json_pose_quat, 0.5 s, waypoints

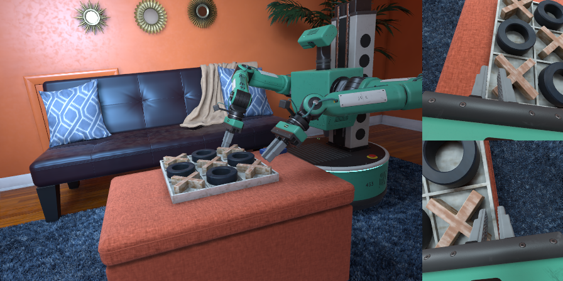R 682 180 462, 42 1 -91, 0 -100 -1, 18. L 655 516 509, 77 0 -64, 0 -100 0, 17. Camera 1021 1230 788, -25 -93 -26, -96 28 -9
{"right": {"position": [0.682, 0.180, 0.462], "rotation": [0.003, -0.977, 0.000, -0.214], "gripper": 0.018}, "left": {"position": [0.655, 0.516, 0.509], "rotation": [0.000, -0.906, 0.001, -0.424], "gripper": 0.017}}

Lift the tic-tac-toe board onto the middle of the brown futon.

{"right": {"position": [0.682, 0.180, 0.450], "rotation": [0.004, -0.977, 0.000, -0.214]}, "left": {"position": [0.655, 0.516, 0.508]}}
